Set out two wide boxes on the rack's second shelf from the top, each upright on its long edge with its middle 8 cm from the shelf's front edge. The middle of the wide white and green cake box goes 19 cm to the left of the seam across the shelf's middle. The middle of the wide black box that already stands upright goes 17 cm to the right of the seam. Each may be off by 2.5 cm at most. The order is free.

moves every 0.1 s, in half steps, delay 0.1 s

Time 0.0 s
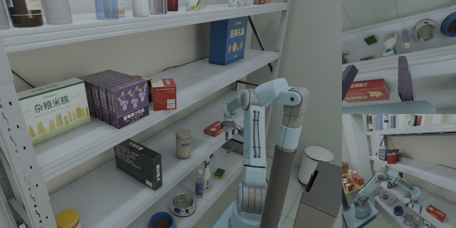C526 R581700571501600500436500424072e588606503

hold
B496500504
B487500513
B473500526
B460501538
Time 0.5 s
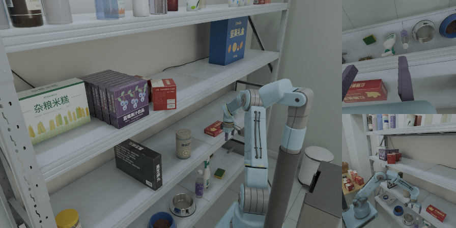C526 R580700569501600499438500422072e589606501

B451502548
B444504555
B440507558
B440509559
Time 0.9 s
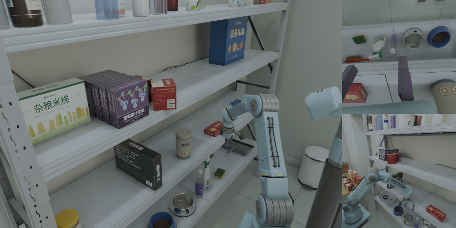C526 R576700551501600500450500413072e594606487

B443511557
B451513550
B460512542
B471509531
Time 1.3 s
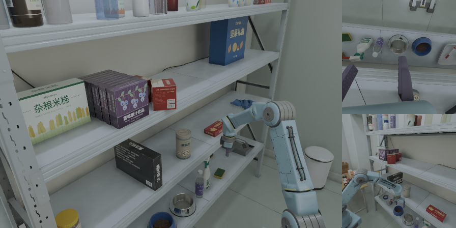C526 R573700528501600500465500406072e602606468

B484506517
hold
hold
hold
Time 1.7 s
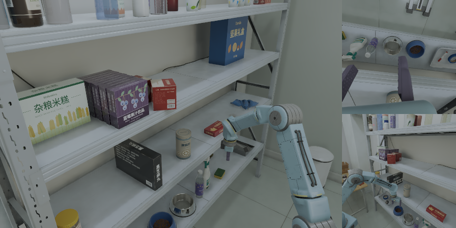C526 R572700521501600500469500405072e604606460

hold
hold
hold
R500498500
R500486500e500486500
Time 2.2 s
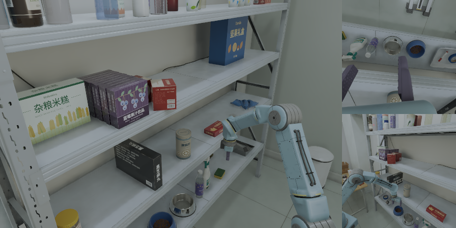C526 R572700522501600500469500405072e604606461

R500468500e500468500
R500454500e500456498
R500450500e500456498
R500452500e500456498
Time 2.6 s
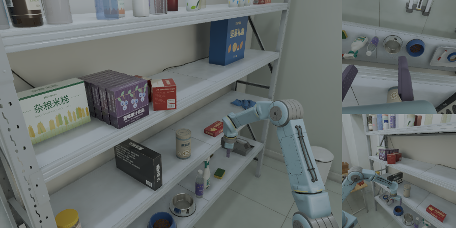C526 R572694522501600500469500405072e604600460

R500458500e500460500
R500462500e500460502
R500476500e499466506
hold
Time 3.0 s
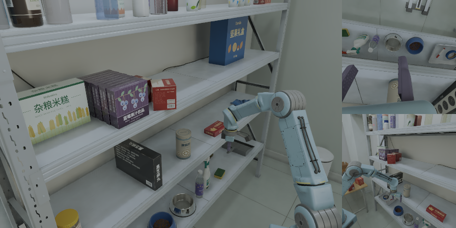C526 R572683522501600500469500405072e604589461

hold
hold
hold
hold
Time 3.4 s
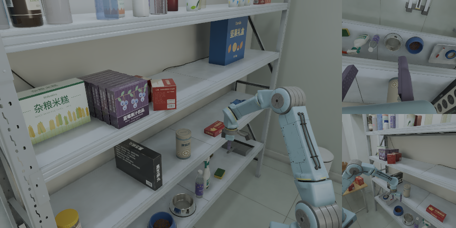C526 R572683522501600500469500405072e604589461

R483500493505502506500
R465502487509504511500
R444504479514506517500
R429508474516508523500
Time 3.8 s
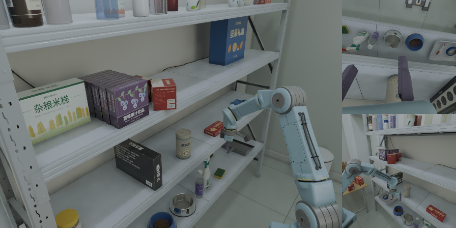C526 R568683520497600503468502405072e604588459

R419506469518508526500
R410506464521510528500
R410504464521510530500
R412504464521508532500
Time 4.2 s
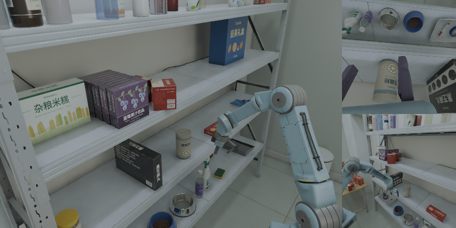C526 R551685514479596518460508409072e601585454

R417504465521508532500
R416502463519508532500
R418500463519508532500
R423498465517506533500
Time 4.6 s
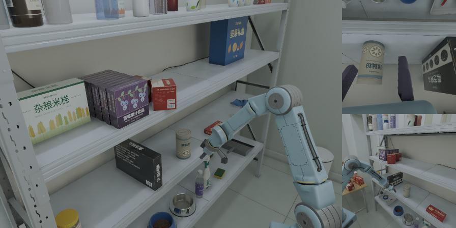C526 R532686506459585534452512413072e595584450

R423498465517506533500
R424498463519506534500
R424498461519506534500
R428496462517506535500
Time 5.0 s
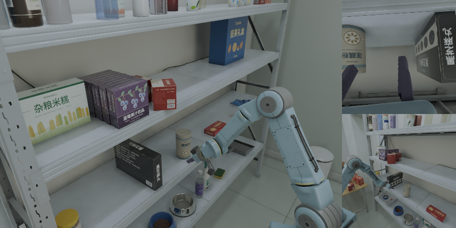C526 R516685499443567547445511417072e585586448

R430496462517504535500
R430496460519504534500
R432494460519504534500
R436494461517504535500
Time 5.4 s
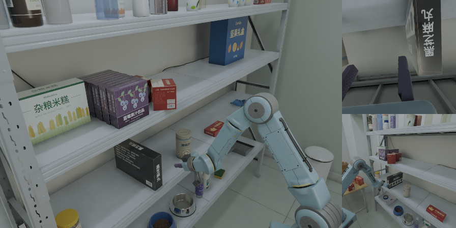C526 R501684490430544557440508420072e574591448

R441494463517504535500
R442494463519504532500
R451494466517502529500
R459494471514502527500e461546510
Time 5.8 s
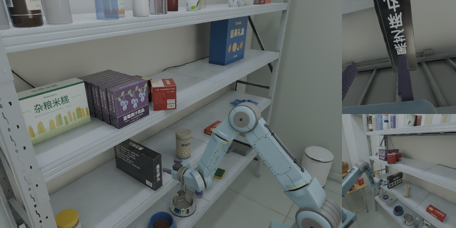C526 R487683482424518563437503423072e561601450

R470496479510502521500
R481498486507500513500
R491498491
hold
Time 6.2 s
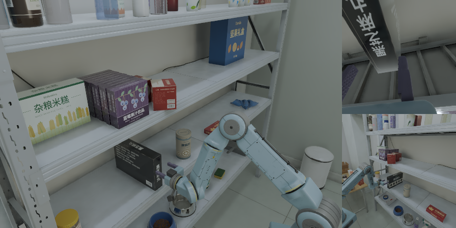C526 R480682477423501564436500423072e555609451

hold
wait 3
R500498502
R498498504
hold
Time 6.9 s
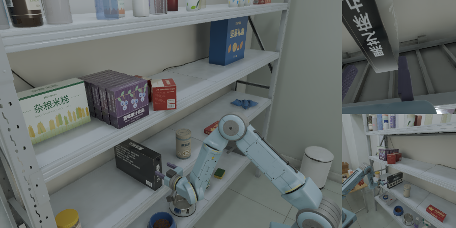C526 R480682477423500564436500423072e554609451

hold
hold
R487500513
R473498531
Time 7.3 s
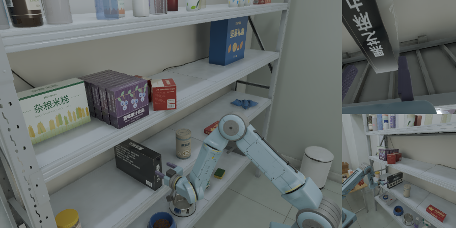C526 R479682478423500564436500423072e554609451

R460498544
R452498550
R452498548
R458500542
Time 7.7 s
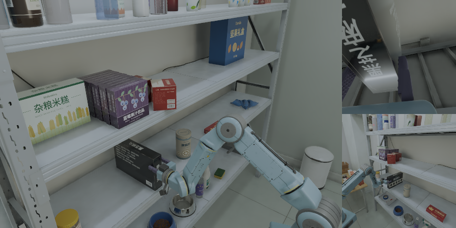C526 R470682487423500564436500423072e553612452

R469500533
R478500526
R487500515
hold
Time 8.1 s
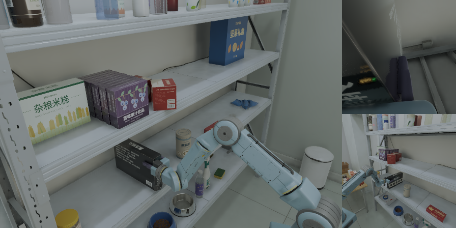C526 R464682494423500564436500423072e551616454

hold
R500500502500500500476
hold
hold
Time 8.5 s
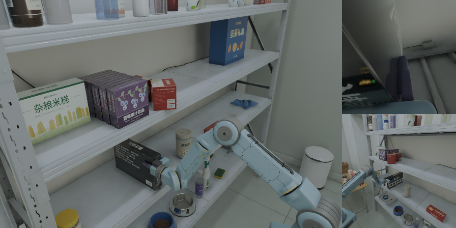C526 R464682494423500564436500423069e551616454

hold
hold
hold
R500498500
R502490498500500502490
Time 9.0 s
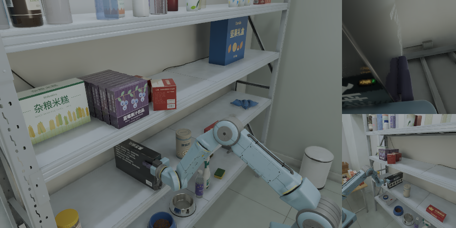C526 R464682494423500564436500423054e551616454

R506478495
R507468493502500502500
R505470493
R502480496507500505500
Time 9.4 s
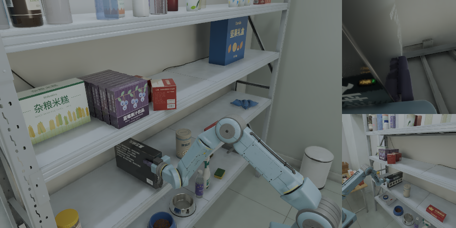C526 R465678493423501564436499423054e552613452

hold
hold
hold
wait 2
R520494494504504504500
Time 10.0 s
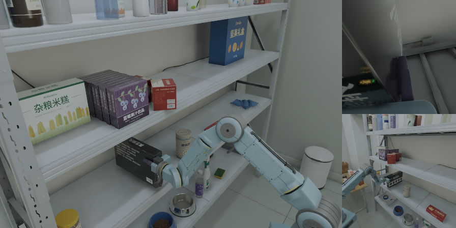C526 R465676493423500564436500423053e553612452

R541490486504508504500e514482501
R564488476502512502500e522470494
R578488469502514502500e523464486
R591488464502518502500e524460480
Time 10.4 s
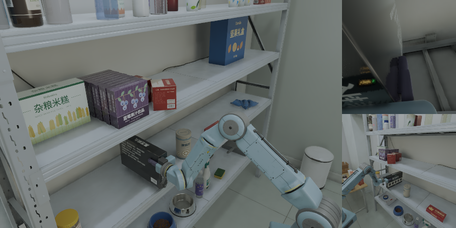C526 R473675490427499569431500427053e555608451

R601484461502522504500e522460476
R605480463502526504500e521458470
R605478463502528502500e519456462
R602474471502530500500e520456458
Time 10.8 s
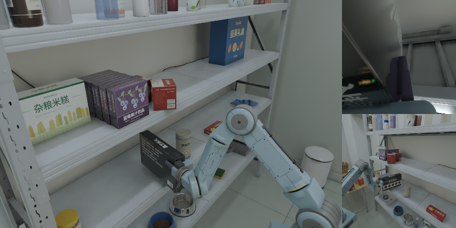C526 R495672482440499580420499440053e560599445

R603468479502534500500e522454454
R593462490502534502500e526458458
R589460502502536502500e531462463
R582458519502538502500e534466471
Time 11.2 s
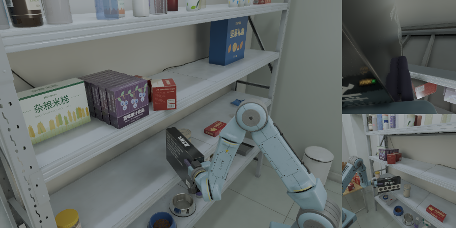C526 R516666477463500593407500463053e565590435

R575456531504536502500e536468481
R569452548504536502500e539472490
R566448562504538500500e540474496
R559444573504536500500e540480502
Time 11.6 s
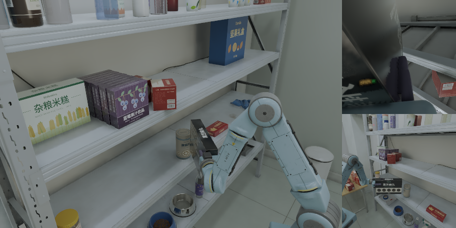C526 R533656483490501600400499490053e574583431

R557440579504534500500e541484506
R555440581504530500500
R553440580506528499500
R553438580506528499500
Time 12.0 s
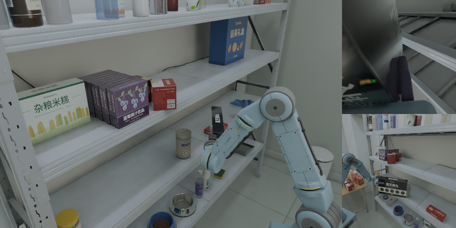C526 R546645500517501599401499517053e583579431

R555436577504524498500
R555436573504520498500
R557434571504520500500e529496515
R559434571504520498500
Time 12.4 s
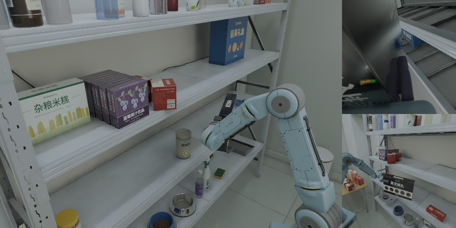C526 R558632516535501594406499535053e589577433

R562434567504518498500
R564432561504516498500
R565428558504514498500
R569428556504514498500
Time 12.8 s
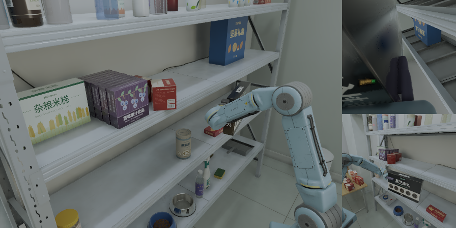C526 R571618531548502588412498548053e595576435

R571428552504512498500
R575428550504512496500
R576428545504510496500
R576430539504508498500
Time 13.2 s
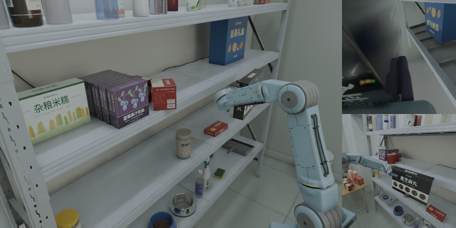C526 R587603543556502583417498556053e600576436

R579428533504508498500
R583426531504508496500
R583428529504508496500
R583428525e529498507
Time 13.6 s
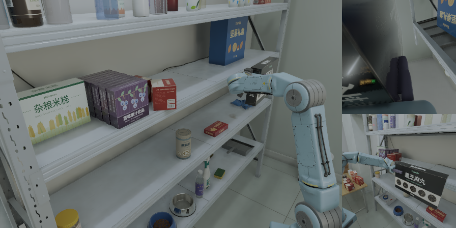C526 R604588551561502579421498561053e606575437

R580432519504504496500
R575436513506504495500
R563446510506504495500
R543462508
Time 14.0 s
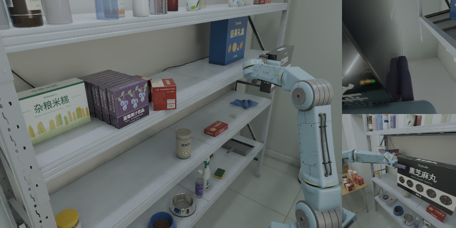C526 R622574555563500577423498563053e611575438

R531474505
R514484503
R504492500504502496500
hold
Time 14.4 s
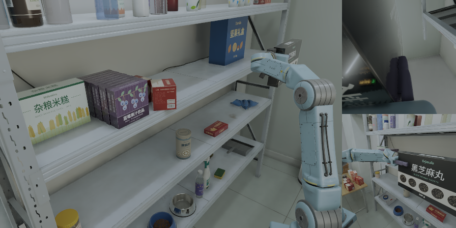C526 R629568557564500577423498564053e613575438

hold
hold
R500496500502500496500
R500496500501500494500 B503499500
B509496500
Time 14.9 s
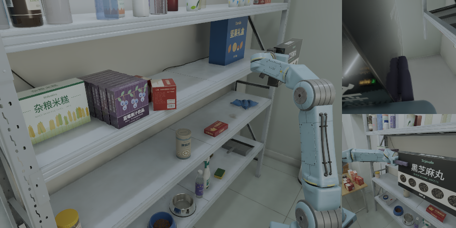C526 R629568557565499576424499565053e613575439

B518492500
B528489500
B537486500
B544482500
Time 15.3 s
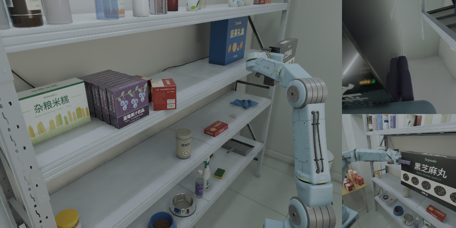C526 R623568562565499576424500565053e607575443

B550479500
B556477500
B559476500
B561476500
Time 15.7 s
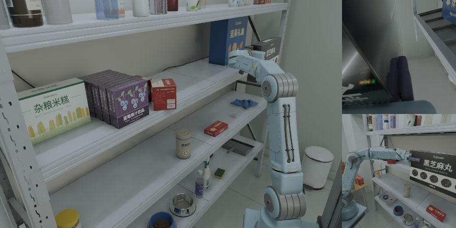C526 R605568577565499576424500565053e590575459

B562475500
R500496498504500496500 B563474500
B561476500
B556478500
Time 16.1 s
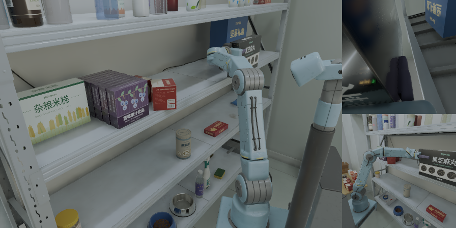C526 R583568596565498576424500565053e567575477

B549479500
B545481500
B538485500
B530488500
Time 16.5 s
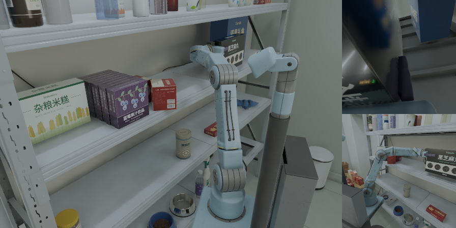C526 R564569612564498576424500564053e549575493

B520492500
B510496500
hold
hold
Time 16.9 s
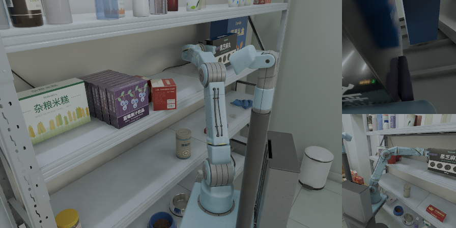C526 R556569618564498576424500564053e541575500

hold
hold
hold
hold
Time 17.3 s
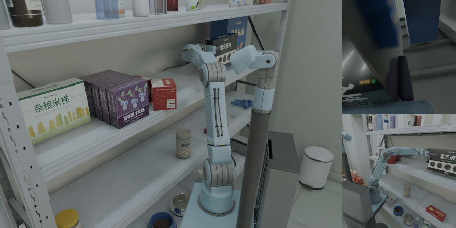C526 R556568618564498576424500564053e541575500

R500510500
R500522500
R500526500
R500522498500500498500
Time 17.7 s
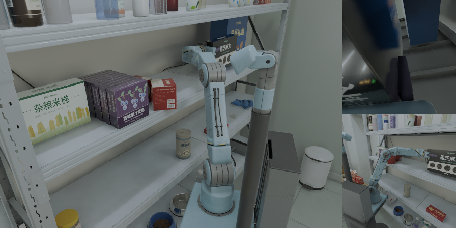C526 R556571618564498576424500564053e541575500

R500518498
R500514500
R500512502
hold
